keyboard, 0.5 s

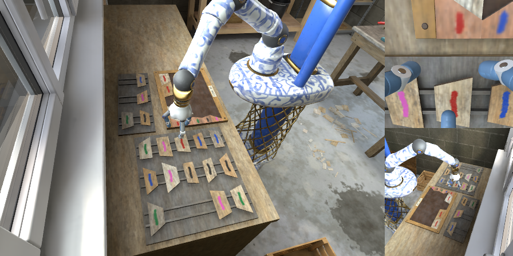R 11 729 626, -3 100 1, 96 3 -28, 70, tips 0 -42 147, 37 22 146, -38 21 146. Base. Camera 781, 7 76 65, 100 -10 0

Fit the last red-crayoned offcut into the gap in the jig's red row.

> d14 f13 s64 k1 l1
